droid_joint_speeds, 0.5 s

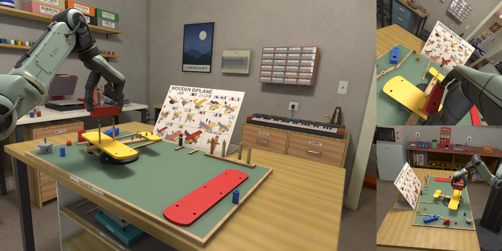R joints 39 11 125 -18 -108 24, 425 -325 204, -3 9 -100, 30 -95 -10, 53, tips 19 8 149, 19 107 150, 8 54 75, -14 52 67. Torso joints 755. Base. Camera -401 -254 332, 89 -41 -22, -41 -91 5

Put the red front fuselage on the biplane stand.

[0.00, -0.03, 0.00, 0.02, 0.05, 0.02, 0.67, 0.000, 0.000, 0.000, 0.000, 0.000, 0.000, 0.000, 0.000, 0.000, 0.000, 0.000, 0.000, 0.000, 0.000, 0.000, 0.000]
